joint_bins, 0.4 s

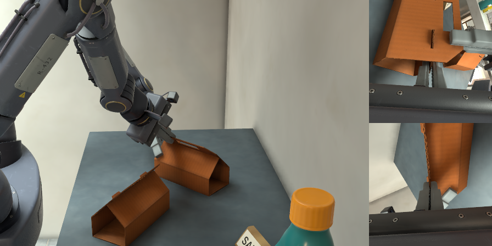R joints -20 41 12 118 -136 22 27, 486 58 110, 59 41 -69, -57 -39 -72, 1. L joints 22 49 10 102 49 49 91, 468 82 59, 6 -89 -46, -59 -40 70, 5. Torso joints 470. Base. Camera 209 -1032 581, 26 90 -36, 96 -28 0

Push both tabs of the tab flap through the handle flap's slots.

123 111 125 140 138 123 124 56 132 119 124 127 122 140 132 51 128 128 128 128
